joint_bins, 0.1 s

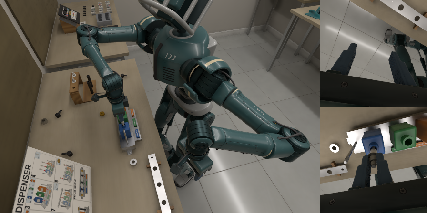R joints 101 11 -101 105 -82 79 -72, 363 28 1002, 0 0 -100, -27 -96 0, 13. L joints 123 105 -105 132 -84 108 -150, 258 409 1061, 0 -1 -100, 0 -100 1, 60. Torso joints 435. Base. Camera 480 600 1687, -33 -58 -74, -86 51 -2

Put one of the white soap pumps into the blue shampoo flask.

127 128 127 128 126 127 128 23 128 128 128 128 128 128 128 138 128 128 128 128
